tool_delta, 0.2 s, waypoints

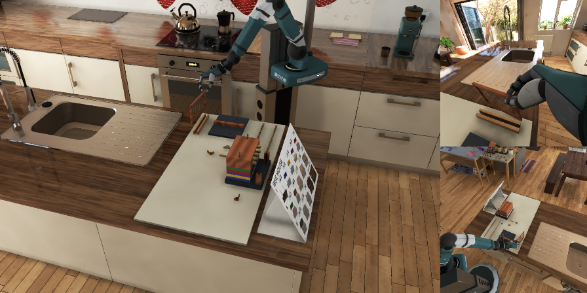R -104 1034 1918, -23 71 -67, -95 -2 30, 3, tips 16 37 125, 21 55 123, 5 54 120. Base. Camera 1227, -1 59 81, 100 2 0

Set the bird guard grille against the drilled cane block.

R503498498497504497497t501516495i499492496m500495497 B500500500
